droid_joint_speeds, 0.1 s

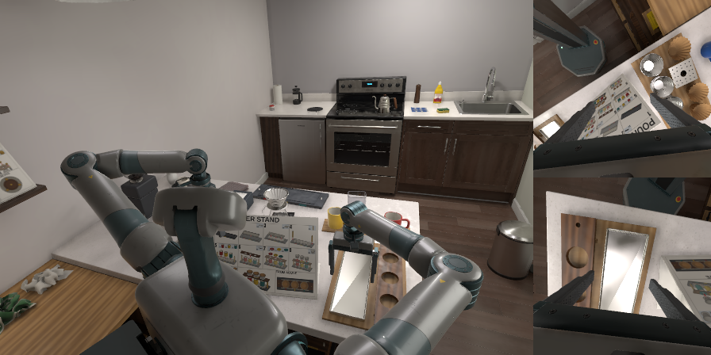R joints 86 11 -89 87 -94 90 -128, 610 32 98, -1 0 -100, -41 91 0, 128. L joints 20 116 -8 135 117 -82 37, 326 450 287, 0 0 -100, 0 100 0, 128. Torso joints 791. Base. Camera -128 -391 923, 60 67 -45, 71 -70 -10

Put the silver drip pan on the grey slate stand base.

[-0.09, -0.18, -0.03, -0.51, -0.05, -0.12, -0.32, 0.00, 0.00, 0.00, 0.01, 0.01, 0.00, 0.00, 0.01, 0.00, 0.000, 0.000, 0.000, 0.00]
